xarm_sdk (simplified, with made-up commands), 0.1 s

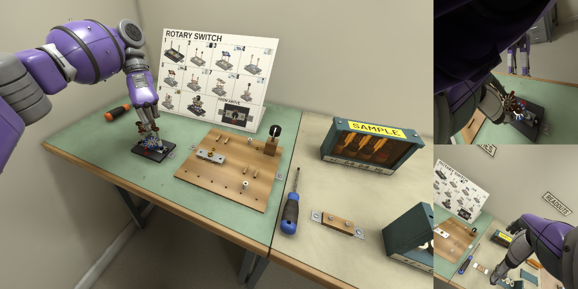R 416 -65 424, 0 0 -100, 100 0 0, 96, tips 15 -12 123, 21 106 124, 4 106 125, -13 107 122. L 481 392 86, -3 0 -100, 61 79 -2, 27, tips 15 -18 124, 15 -75 125, 7 -45 63, -10 -42 56. Base. Head 25 42. Camera 181 35 393, 67 31 -67, 42 -91 0
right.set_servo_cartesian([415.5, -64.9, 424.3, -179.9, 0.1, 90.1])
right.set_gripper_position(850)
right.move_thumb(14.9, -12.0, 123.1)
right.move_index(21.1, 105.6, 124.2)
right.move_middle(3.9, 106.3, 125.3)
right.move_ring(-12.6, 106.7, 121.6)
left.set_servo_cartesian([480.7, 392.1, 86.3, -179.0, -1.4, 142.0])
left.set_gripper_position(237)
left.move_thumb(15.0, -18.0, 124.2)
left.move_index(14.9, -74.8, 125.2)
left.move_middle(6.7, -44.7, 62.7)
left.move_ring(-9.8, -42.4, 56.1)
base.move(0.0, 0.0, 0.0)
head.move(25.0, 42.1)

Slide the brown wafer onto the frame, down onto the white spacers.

right.set_servo_cartesian([415.3, -64.4, 424.5, -180.0, 0.1, 90.1])
left.set_servo_cartesian([480.7, 392.1, 83.3, -179.0, -1.3, 142.1])
left.set_gripper_position(101)
left.move_thumb(15.3, -29.7, 122.3)
left.move_index(16.2, -62.5, 123.3)
left.move_middle(6.7, -44.2, 63.4)
left.move_ring(-9.8, -42.1, 56.2)
base.move(-0.2, -0.1, 0.0)
